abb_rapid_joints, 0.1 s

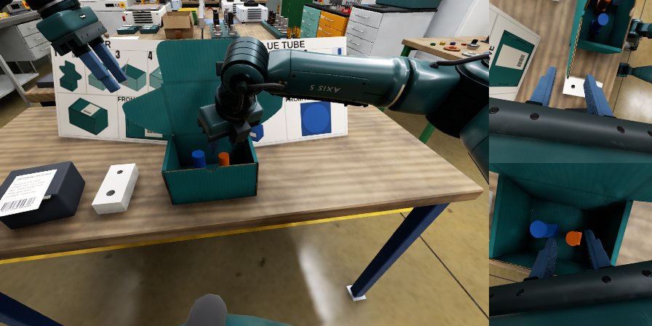R joints 98 25 -88 100 -103 77 52, 517 -20 122, 41 18 -89, 42 -91 1, 41. L joints 101 23 -67 46 -82 108 -62, 593 183 245, 0 -35 -94, -100 2 0, 42. Torso joints 270. Base. Camera 113 -12 407, 75 -11 -65, -14 -99 0
T_ROB_R: MoveAbsJ [98.1,25.1,-88.4,100.2,-103.2,77.3,52.1], vmax, fine, tool0;
T_ROB_R: g_MoveTo 40.8;
T_ROB_L: MoveAbsJ [101.2,23.4,-66.8,45.5,-82.4,108.1,-61.9], vmax, fine, tool0;
T_ROB_L: g_MoveTo 41.6;
Set_torso [269.8];
Set_base [0.0,0.0,0.0];

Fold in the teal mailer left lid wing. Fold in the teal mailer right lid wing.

T_ROB_R: MoveAbsJ [100.5,29.3,-85.2,102.7,-97.0,79.1,42.4], vmax, fine, tool0;
T_ROB_L: MoveAbsJ [100.8,23.6,-66.8,46.2,-82.4,107.9,-61.7], vmax, fine, tool0;
Set_base [0.0,0.2,0.0];
